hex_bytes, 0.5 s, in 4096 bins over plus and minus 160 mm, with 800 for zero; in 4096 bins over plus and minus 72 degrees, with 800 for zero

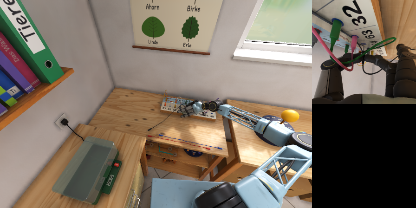R 282 847 787, -56 63 54, -65 7 -75, 4, tips 0 -16 159, 30 99 175, 0 11 161, -30 108 170. Base. Camera 930, 0 72 70, 100 0 0

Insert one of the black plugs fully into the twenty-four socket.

81E80986A8087EF7F8FFF800800800800800800800800800800800800800800800
